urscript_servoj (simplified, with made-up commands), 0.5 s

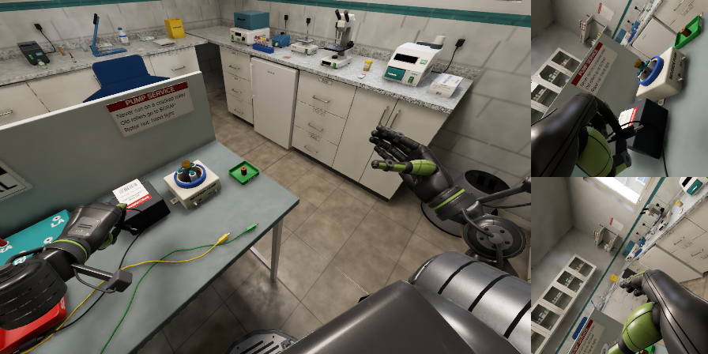R joints -30 13 67 142 -81 44 -124, 297 -386 307, 73 66 17, 66 -75 3, 96, tips 15 -12 123, 21 106 124, 4 106 125, -13 107 122, -28 104 102. L joints 73 63 -92 134 8 -57 60, 479 175 127, 53 9 -85, -75 51 -42, 3, tips 18 -33 107, 19 -56 108, 7 -45 63, -10 -43 56, -22 -41 51. Torso joints 445. Base. Camera 94 -34 556, 64 -30 -71, -42 -91 0
right: servoj([-0.5222, 0.2218, 1.1710, 2.4776, -1.4194, 0.7702, -2.1560])
right: rq_move(0)
right: set_thumb([0.015, -0.012, 0.123])
right: set_index([0.021, 0.106, 0.124])
right: set_middle([0.004, 0.106, 0.125])
right: set_ring([-0.013, 0.107, 0.122])
right: set_little([-0.028, 0.104, 0.102])
left: servoj([1.2811, 1.1023, -1.6119, 2.3313, 0.1416, -0.9891, 1.0504])
left: rq_move(248)
left: set_thumb([0.018, -0.033, 0.107])
left: set_index([0.019, -0.056, 0.108])
left: set_middle([0.007, -0.045, 0.063])
left: set_ring([-0.010, -0.043, 0.056])
left: set_little([-0.022, -0.041, 0.051])
set_torso([0.445])
set_base([0.000, 0.000, 0.0000])

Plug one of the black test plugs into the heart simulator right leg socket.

right: servoj([-0.5225, 0.2218, 1.1704, 2.4781, -1.4212, 0.7695, -2.1547])
left: servoj([1.3652, 1.4306, -1.7196, 2.1158, 0.2300, -0.2190, 0.5681])
left: rq_move(255)
left: set_thumb([0.018, -0.038, 0.103])
left: set_index([0.020, -0.047, 0.104])
left: set_ring([-0.010, -0.042, 0.056])
left: set_little([-0.021, -0.041, 0.052])
set_base([0.000, 0.000, -0.0001])
